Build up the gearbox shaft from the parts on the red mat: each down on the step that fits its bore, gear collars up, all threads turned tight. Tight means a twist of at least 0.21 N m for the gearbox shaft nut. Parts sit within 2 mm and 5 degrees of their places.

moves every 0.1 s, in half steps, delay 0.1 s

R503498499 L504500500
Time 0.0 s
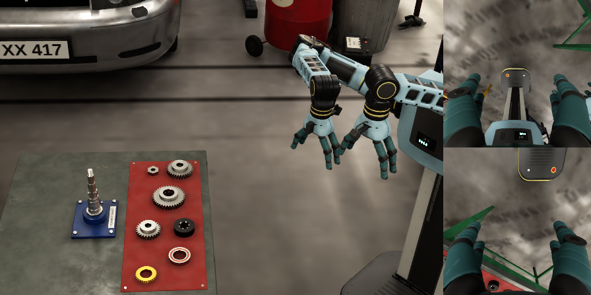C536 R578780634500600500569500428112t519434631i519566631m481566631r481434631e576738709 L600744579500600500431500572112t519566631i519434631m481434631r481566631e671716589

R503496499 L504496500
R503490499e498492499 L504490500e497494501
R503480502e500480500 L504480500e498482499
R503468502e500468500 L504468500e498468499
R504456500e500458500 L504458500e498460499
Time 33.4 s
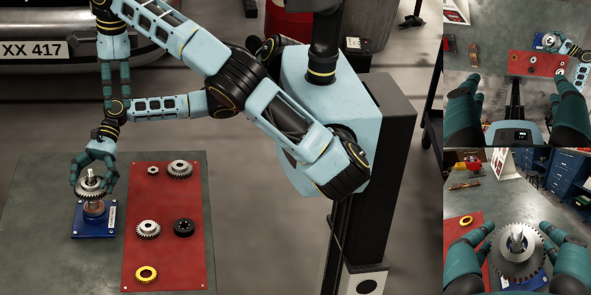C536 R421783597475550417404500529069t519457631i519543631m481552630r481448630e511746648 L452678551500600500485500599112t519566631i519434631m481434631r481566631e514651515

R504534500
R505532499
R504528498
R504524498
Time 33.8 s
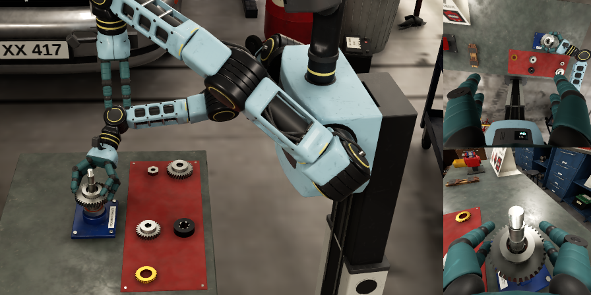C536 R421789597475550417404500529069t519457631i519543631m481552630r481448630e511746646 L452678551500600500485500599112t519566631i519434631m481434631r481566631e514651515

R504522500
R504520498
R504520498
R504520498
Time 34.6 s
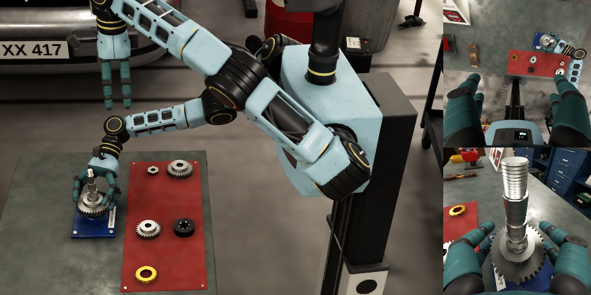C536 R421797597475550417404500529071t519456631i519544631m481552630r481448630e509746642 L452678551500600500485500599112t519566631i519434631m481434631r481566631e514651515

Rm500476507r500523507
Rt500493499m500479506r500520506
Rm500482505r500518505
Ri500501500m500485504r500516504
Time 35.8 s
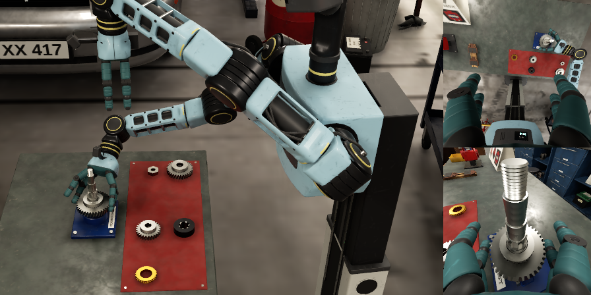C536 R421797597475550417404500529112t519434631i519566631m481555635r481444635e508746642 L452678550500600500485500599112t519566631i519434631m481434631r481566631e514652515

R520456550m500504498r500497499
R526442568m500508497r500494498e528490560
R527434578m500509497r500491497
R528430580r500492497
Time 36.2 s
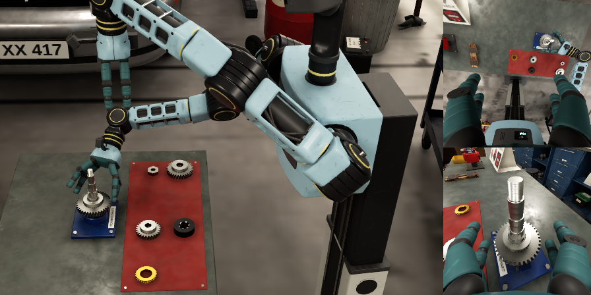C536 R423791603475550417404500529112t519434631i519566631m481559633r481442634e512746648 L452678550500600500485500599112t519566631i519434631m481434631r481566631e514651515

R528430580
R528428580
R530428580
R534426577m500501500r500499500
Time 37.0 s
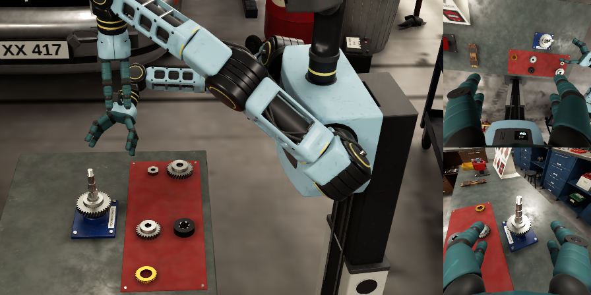C536 R433771626473551418405500531099t519443631i519558632m481558632r481442632e525740666 L452678551500600500485500599112t519566631i519434631m481434631r481566631e514652515

R547536382498512499500t500512500i500489500m500489500r500511500
R546540379497512501500t500512500i500489500m500489500r500511500
R544540378499514502500t500506500i500488500m500489500r500512500e538530478
R546540379499514502500t500505500i500496500m500496500r500504500
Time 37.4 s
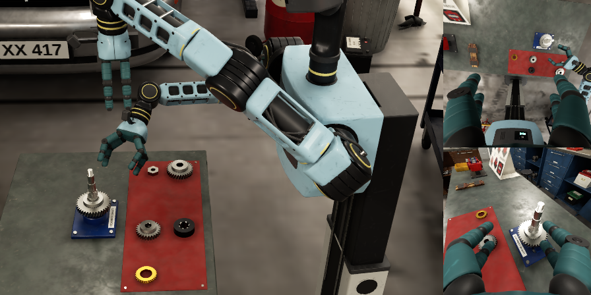C536 R440776607467551420408500538074t519457631i519547631m481546631r481454631e534745665 L452678550500600500485500599112t519566631i519434631m481434631r481566631e514652515

R546538379500514500500i500496500m500496500r500505500
R546540379500514500500i500498500
R545540376500514500500t500507499i500489499m500490499r500511499
R545540376499514502500t500503500i500497500m500497500r500503500
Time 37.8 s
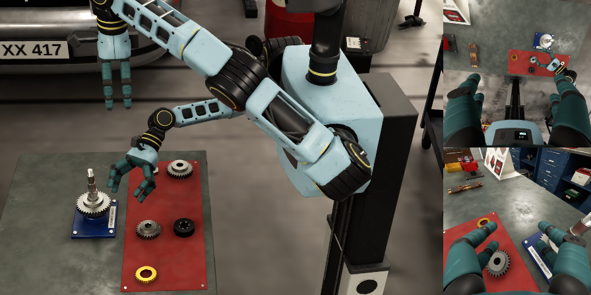C536 R447783588461551423411500546063t519461631i519541631m481541631r481460631e539750660 L452678551500600500485500599112t519566631i519434631m481434631r481566631e514652516

R544540378499512502500t500499500i500499500r500500499
R544540378499512502500m500502500r500497500
R542538381500512500500
R542536386500514500500
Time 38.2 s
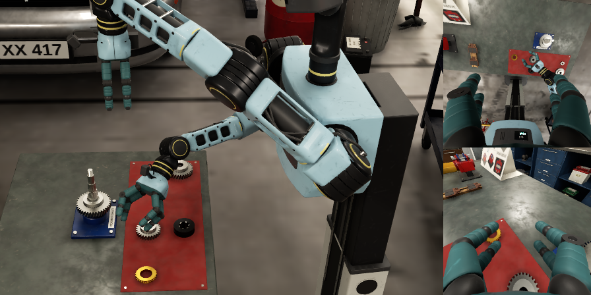C536 R454790567455550426415500552058t519463631i519537631m481537631r481463631e544757649 L452678550500600500485500599112t519566631i519434631m481434631r481566631e514652516

R538532397500512500500
R535528411500510500500
R525520436500508500500
hold
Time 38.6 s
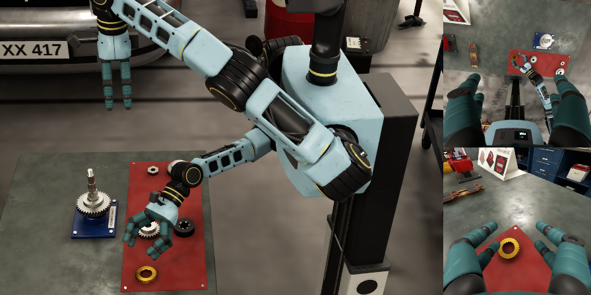C536 R460796550450550430419500558060t519462631i519538631m481538631r481462631e550763633 L452678550500600500485500599112t519566631i519434631m481434631r481566631e514652516

R508504486
hold
hold
hold
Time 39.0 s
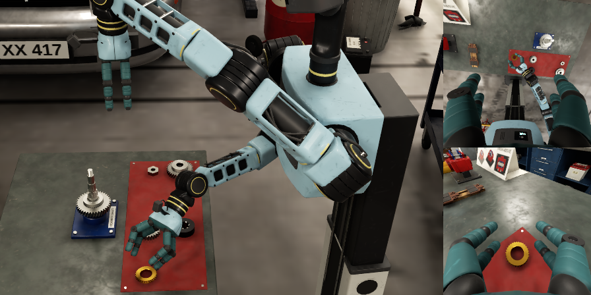C536 R462798545448550431420500560060t519462631i519538631m481538631r481462631e552763628 L452678550500600500485500599112t519566631i519434631m481434631r481566631e514652516

hold
hold
R500500500
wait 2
R502500501
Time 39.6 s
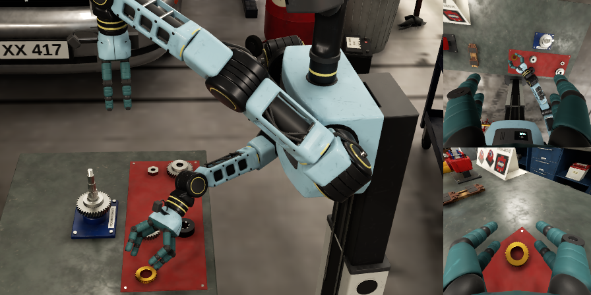C536 R461798545448550431420500560060t519462631i519538631m481538631r481462631e552763628 L452678550500600500485500599112t519566631i519434631m481434631r481566631e514652516

hold
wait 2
R503520499
R503542499
R503558499
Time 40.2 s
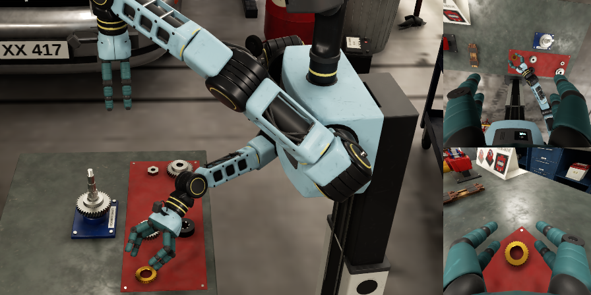C536 R461800545448550431420500560060t519462631i519538631m481538631r481462631e552763628 L452678550500600500485500599112t519566631i519434631m481434631r481566631e514652516

R503558499
R503548499
R502536501
hold
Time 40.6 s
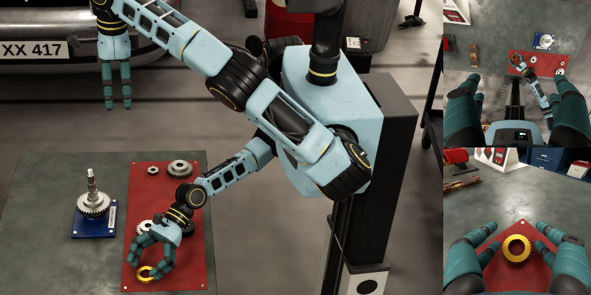C536 R461809545448550431420500560060t519462631i519538631m481538631r481462631e549763629 L452678550500600500485500599112t519566631i519434631m481434631r481566631e514652516

hold
R503502499
Rt500506500i500494500m500494500r500506500
Rt500502500i500497500m500496500r500504500
Rt500510499i500485498m500484498r500516498
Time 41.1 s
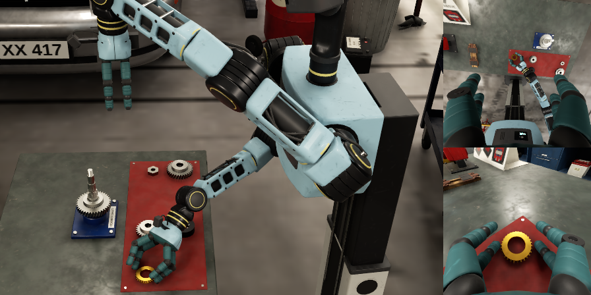C536 R461810545448550431420500560058t519462631i519537631m481538631r481463631e548763629 L452678550500600500485500599112t519566631i519434631m481434631r481566631e514652516

Rt500518497i500472493m500470493r500530493
Rt500525493i500463487m500461487r500539487
Rt500520494m500465487
Rt500493502i500513504m500496500r500504500
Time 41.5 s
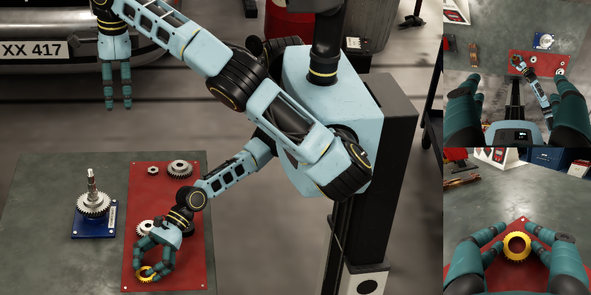C536 R461810545448550431420500560017t519480628i519513627m481530631r481470631e548763629 L452678550500600500485500599112t519566631i519434631m481434631r481566631e514652516

R501500498t500486506m500495501r500505501
R501498498
R501496498m500493500r500507500
R501492498i500505501m500492499r500509499
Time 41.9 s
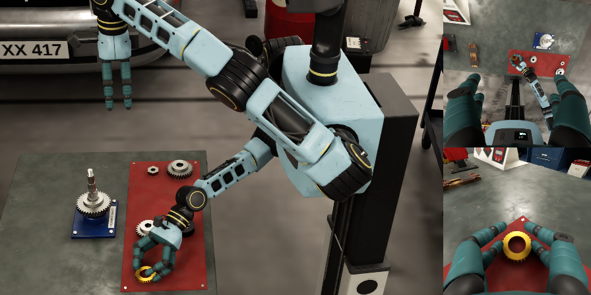C536 R461810546448550431420500560030t519475631i519522630m481531632r481469632e548763629 L452678550500600500485500599112t519566631i519434631m481434631r481566631e514652516

R501484498m500491499
R501478498m500490499r500510499
R503480499m500489498r500511498
Rr500512498
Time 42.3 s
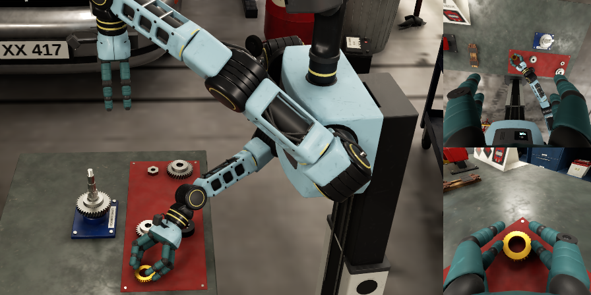C536 R461809545448550431420500560036t519474631i519526631m481531632r481469632e549763629 L452678550500600500485500599112t519566631i519434631m481434631r481566631e514652516

Rm500488497r500513497
Rm500487497r500514497
Rm500486497r500515497
hold
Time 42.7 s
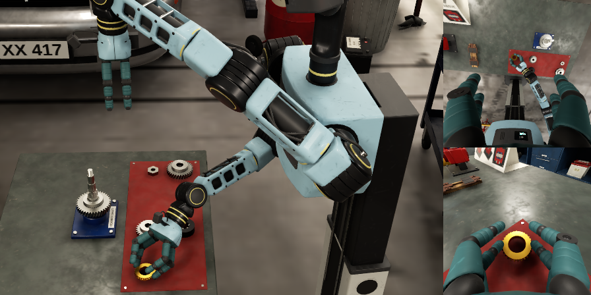C536 R461807545448550431420500560036t519474631i519526631m481531632r481469632e549763629 L452678550500600500485500599112t519566631i519434631m481434631r481566631e514652516

R503484499m500485496r500516496
R502458501m500484496r500517496
R493432512m500483496
R478416531r500518495
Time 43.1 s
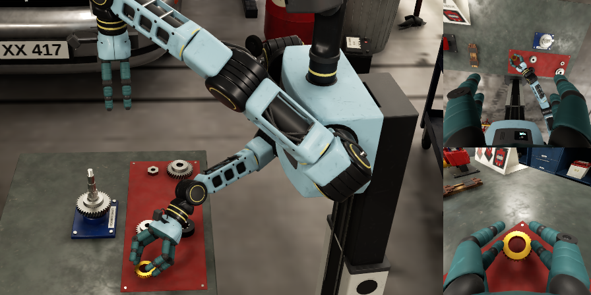C536 R461804546448550431420500560036t519474631i519526631m481531632r481469632e550763629 L452678550500600500485500599112t519566631i519434631m481434631r481566631e514652516

R461410552m500482495r500519495
R447412569m500481495
R439414578m500480495r500520495
R437416582r500521494
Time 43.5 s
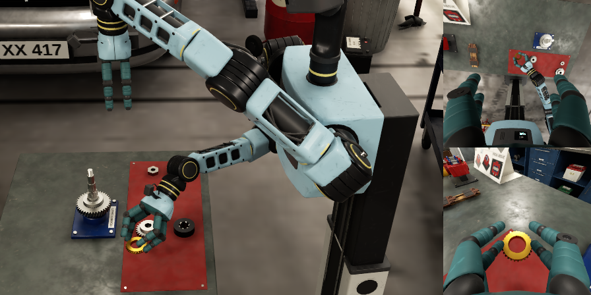C536 R455789554448550431420500560036t519474631i519526631m481531632r481470632e548763633 L452678550500600500485500599112t519566631i519434631m481434631r481566631e514652516

R438418584m500479494
R439418583m500478494r500522494
R439418583r500522493
R437418582m500477493r500523493
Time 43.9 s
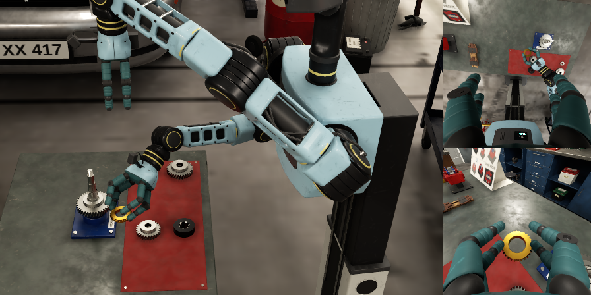C536 R444776569448550431420500560036t519474631i519526631m481531632r481470632e540760642 L452678551500600500485500599112t519566631i519434631m481434631r481566631e514652516

R437420582m500476493r500524493
R437426582
R441436579m500475492r500525492
R443448576m500474492
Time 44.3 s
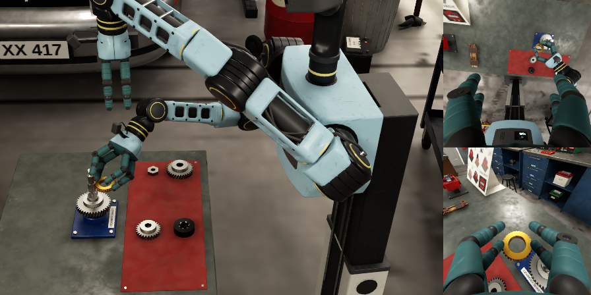C536 R433763583448550430420500560036t519474631i519526631m481530632r481470631e531755649 L452678551500600500485500599112t519566631i519434631m481434631r481566631e514652516

R448466571r500526492
R451484566m500473491r500527491
R463508553m500472491
R477532533r500528491
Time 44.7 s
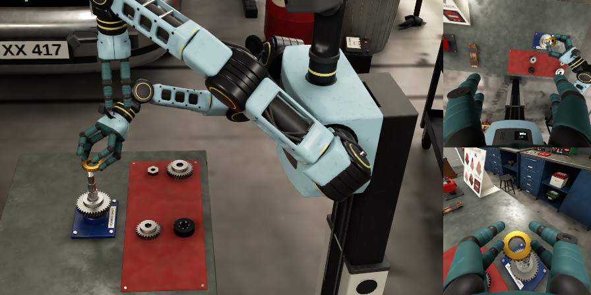C536 R424758595449550430420500560036t519474631i519526631m481530631r481470631e524751653 L452678551500600500485500599112t519566631i519434631m481434631r481566631e514652515

R491550516m500471490
R500560504r500529490
R503566499m500470490
R503570499m500469489r500530489
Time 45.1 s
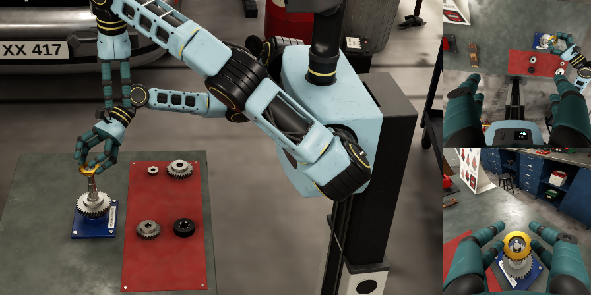C536 R421767598448550430420500560036t519474631i519526631m481530631r481470631e524751652 L452678551500600500485500599112t519566631i519434631m481434631r481566631e514652515

R503570499r500531489
R503566499m500468489
R504552498r500532489
R504530498m500467488r500532488
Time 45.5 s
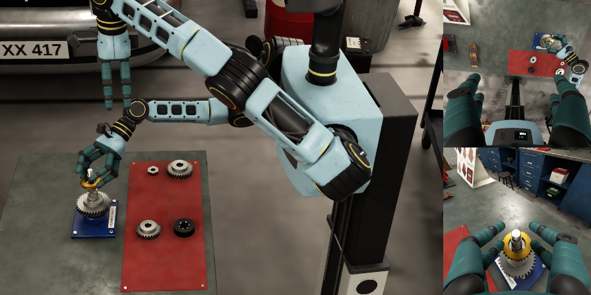C536 R421778598448550430420500560036t519474631i519526631m481530631r481470631e525753649 L452678551500600500485500599112t519566631i519434631m481434631r481566631e514652515

Rr500533488
Rm500466487
Rm500465487r500534487
hold
Rm500464486
Rr500535486
Rm500463486r500536486
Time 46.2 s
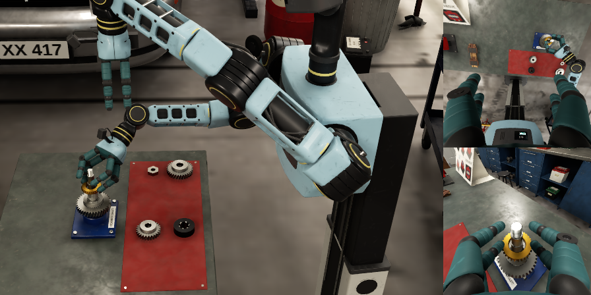C536 R421781598448550431420500560036t519474631i519526631m481530631r481470631e526754648 L452678551500600500485500599112t519566631i519434631m481434631r481566631e514652515

R504494498m500463485
Rr500537485
Rm500462485
Rm500462484r500538484
Rm500461484
Rr500539484
Rm500460483r500539483
R503500499
R503502499r500540483
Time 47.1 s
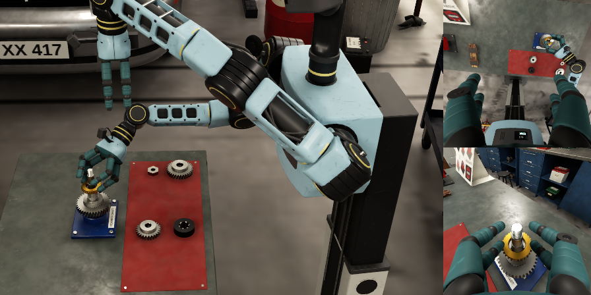C536 R421781598448550431420500560036t519474631i519526631m481530631r481470631e526754648 L452678551500600500485500599112t519566631i519434631m481434631r481566631e514652515

R503506499m500459482
R503508499r500541482
R504510498
R504510498
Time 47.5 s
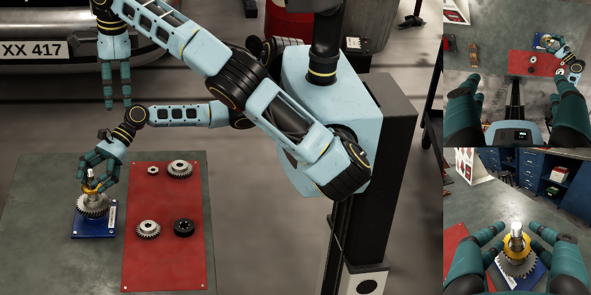C536 R421782598448550431420500560036t519474631i519526631m481530631r481470631e526754648 L452678551500600500485500599112t519566631i519434631m481434631r481566631e514652515

R504512498
R503512499
R503512499
R503510499
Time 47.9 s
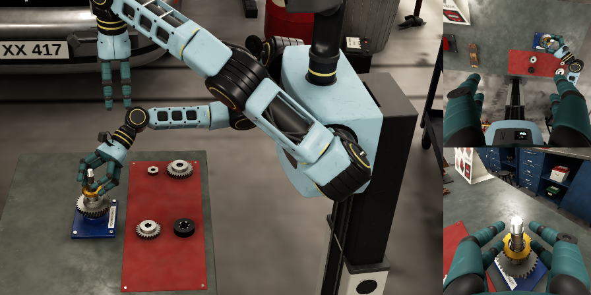C536 R421784598448550431420500560036t519474631i519526631m481530631r481470631e526754647 L452678551500600500485500599112t519566631i519434631m481434631r481566631e514652515

R504510498
R504512498
R503512499
R503512499
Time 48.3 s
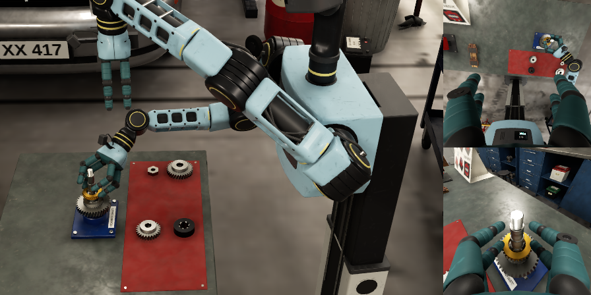C536 R422786598448550431420500560036t519474631i519526631m481530631r481470631e526754647 L452678551500600500485500599112t519566631i519434631m481434631r481566631e514652515

R503510499
R503510499
R503512499
R502510497
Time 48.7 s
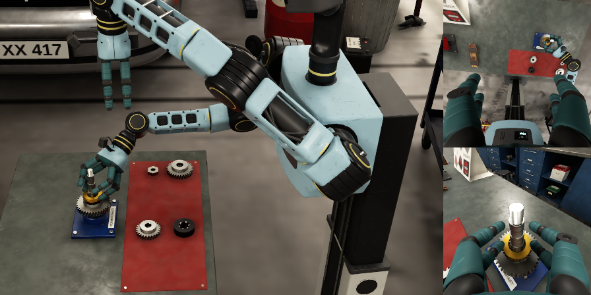C536 R422789598448550431420500560036t519474631i519526631m481530631r481470631e526755646 L452678551500600500485500599112t519566631i519434631m481434631r481566631e514652515

R502506497
Rt500494499i500507500m500464485r500536485
Rt500482500i500518500m500475492r500525492
Rt500479500i500521500m500481495r500519495
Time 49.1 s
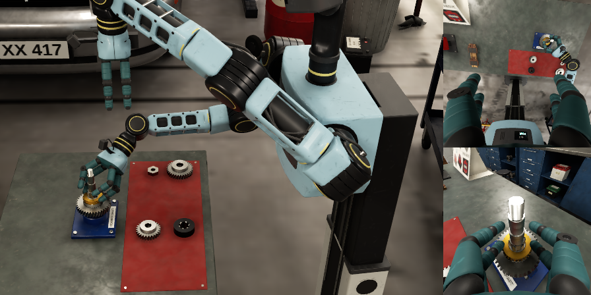C536 R421790598448550431420500560038t519473631i519527631m481530631r481470631e526755646 L452678551500600500485500599112t519566631i519434631m481434631r481566631e514652515

Rm500485496r500516496
Rm500488497r500513497
Rm500491498r500510498
Rm500494499r500506499
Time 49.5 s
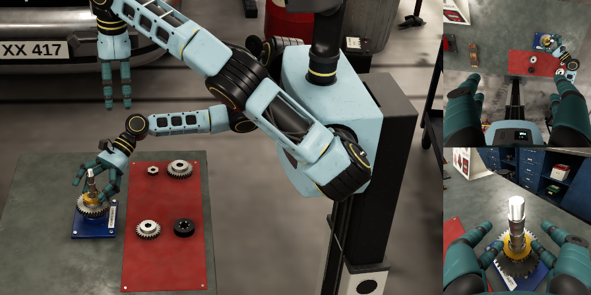C536 R421790598448550431420500560078t519452631i519547631m481531631r481470631e526755646 L452678551500600500485500599112t519566631i519434631m481434631r481566631e514652515

Rm500497499r500503499
Rm500500499r500500499
Rm500503500r500497500
Rm500505500r500494500
Rm500508500r500491500
Rm500512500r500488500
Rm500512500r500488500
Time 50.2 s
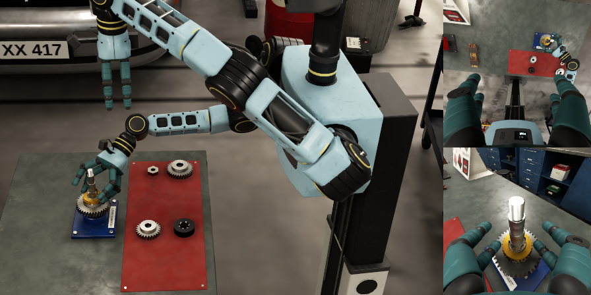C536 R421790598448550431420500560079t519452631i519548631m481537631r481463631e526755646 L452678551500600500485500599112t519566631i519434631m481434631r481566631e514652515

hold
hold
hold
hold
R520494521
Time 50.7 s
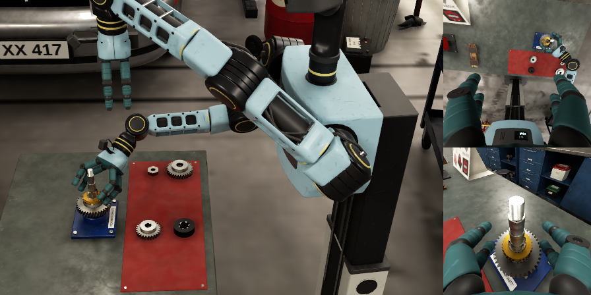C536 R421790598448550431420500560079t519452631i519548631m481547631r481453631e526755646 L452678551500600500485500599112t519566631i519434631m481434631r481566631e514652515

R539488545
R557484569
R568482578504500498500t500505500i500494500m500494500r500505500
R583488564512498491500t500502500i500496500m500497500r500503500
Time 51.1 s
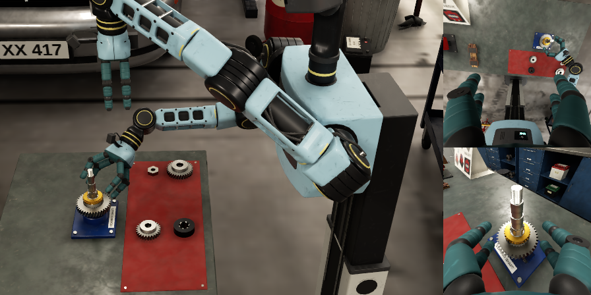C536 R427789606448550431420500560079t519452631i519548631m481547631r481452631e531755650 L452678551500600500485500599112t519566631i519434631m481434631r481566631e514652516

R592496537523498483500t500510500i500483500m500484500r500516500
R594506501532498477500t500504500i500495500m500495500r500504500
R590514475536498472500t500504500i500495500m500495500r500504500
R586518459537500471500i500499500m500499500r500501500
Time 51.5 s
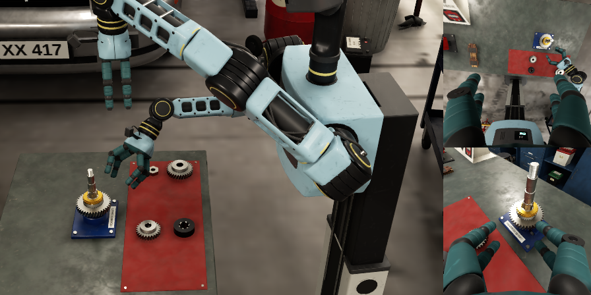C536 R442789612453564438420499560062t519459631i519537631m481538631r481462631e542751659 L452678551500600500485500599112t519566631i519434631m481434631r481566631e514652515

R584520454537500471500t500509499i500485498m500485498r500515498
R582520453539500472500t500504500i500499500m500499500r500502500
R583520455540500470500t500507499i500492499m500492499r500509499
R581520454540500470500t500498500i500507500m500506500r500494500
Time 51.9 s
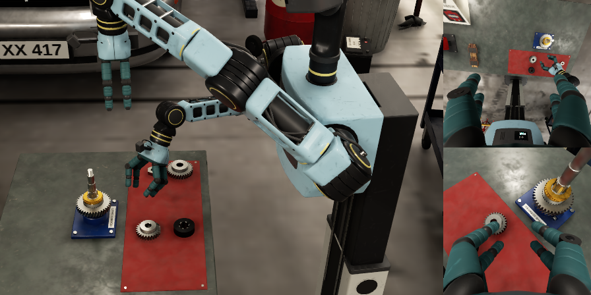C536 R456793605466582454420500560050t519465631i519531631m481531631r481468631e545749662 L452678550500600500485500599112t519566631i519434631m481434631r481566631e514652516

R581518454540500470500i500505500m500505500
R580520453540500470500
R580520453540500470500
R580520453540500470500
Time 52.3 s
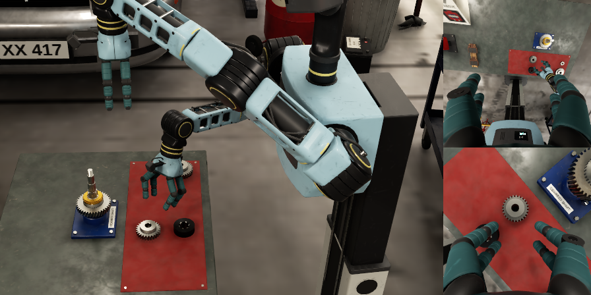C536 R470797598481595475420500560056t519463631i519536631m481536631r481464631e541751659 L452678551500600500485500599112t519566631i519434631m481434631r481566631e514652516

R576518456537498471500
R566514462533498475500
R552512470525500480500
R533506479516500488500
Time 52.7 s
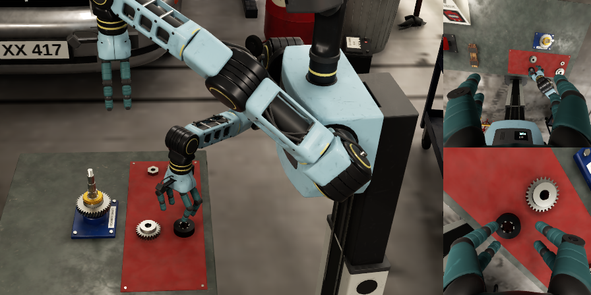C536 R482800592496600495420500560057t519463631i519536631m481537631r481463631e536755651 L452678550500600500485500599112t519566631i519434631m481434631r481566631e514652516

R518502489508500493500
hold
hold
hold
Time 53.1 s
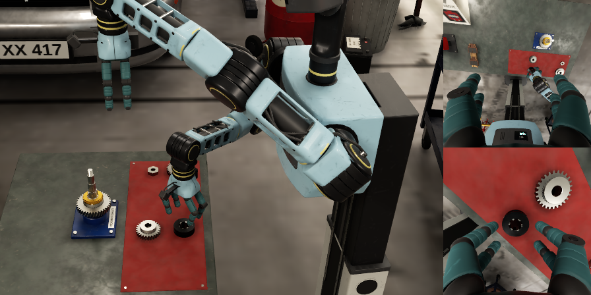C536 R485801590500600500420500560057t519463631i519536631m481537631r481463631e534757647 L452678551500600500485500599112t519566631i519434631m481434631r481566631e514652516

hold
hold
R503500499
R503502499
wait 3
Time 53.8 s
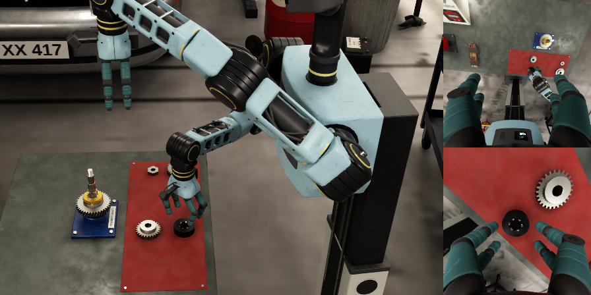C536 R485801590500600500420500560057t519463631i519536631m481537631r481463631e534757647 L452678550500600500485500599112t519566631i519434631m481434631r481566631e514652516

R504518498
R505538496
R506550494
R505548496
R504538498
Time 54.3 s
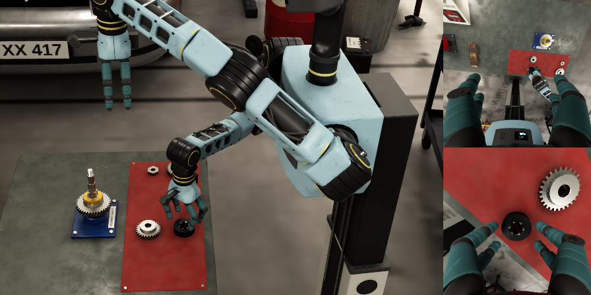C536 R485806590500600500420500560057t519463631i519536631m481537631r481463631e535757647 L452678550500600500485500599112t519566631i519434631m481434631r481566631e514652516

R504528498
R503516499
R503508499
hold
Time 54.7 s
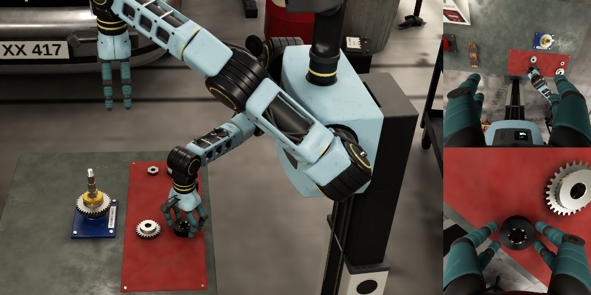C536 R485812590500600501420500560057t519463631i519536631m481537631r481463631e536758646 L452678550500600500485500599112t519566631i519434631m481434631r481566631e514652516

Rt500506500i500494500m500494500r500506500
Rt500502500i500497500m500497500r500503500
Rt500507499i500489499m500489499r500511499
Rt500505500i500495500m500495500r500505500
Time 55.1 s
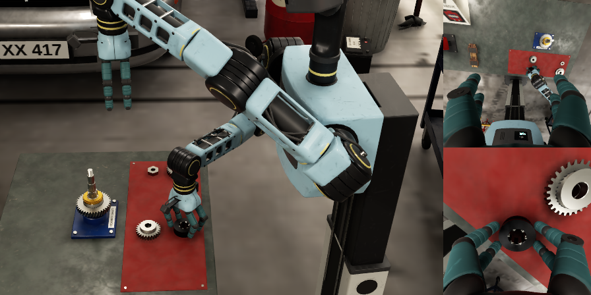C536 R485812590500600500420500560051t519466631i519534631m481534631r481466631e536758646 L452678550500600500485500599112t519566631i519434631m481434631r481566631e514652516

Ri500500501m500495500r500505500
Rt500501500i500498500m500499500r500501500
Rt500507499i500487498m500489498r500511498
Rt500513497i500477494m500479494r500520495
Rt500517496i500472492m500474492r500524493
hold
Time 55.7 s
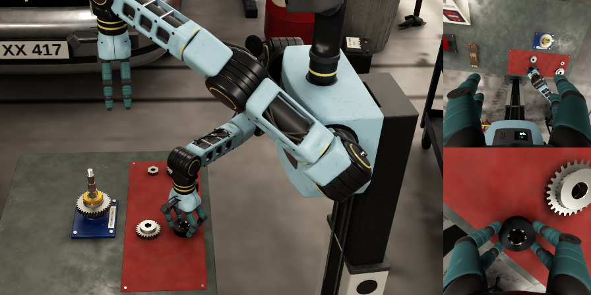C536 R485812590500600500420500560045t519470631i519531631m481528631r481472631e536758646 L452678550500600500485500599112t519566631i519434631m481434631r481566631e514652516

R501496498i500474492m500477493
R501492498i500475492
R502488497
R504480498
